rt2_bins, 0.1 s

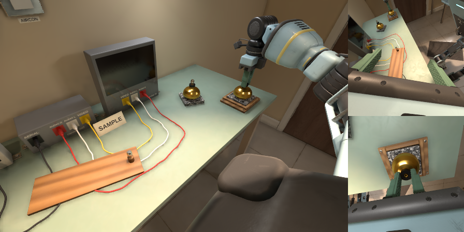R 416 -714 893, -1 -1 -100, -3 -100 1, 23. L 453 90 1083, -17 -85 -51, -81 41 -42, 110. Base. Camera 201 -61 1227, 54 -55 -64, -72 -70 0

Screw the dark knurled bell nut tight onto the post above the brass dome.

0 128 128 128 129 128 129 169 128 128 128 128 128 128 0 128 128 128
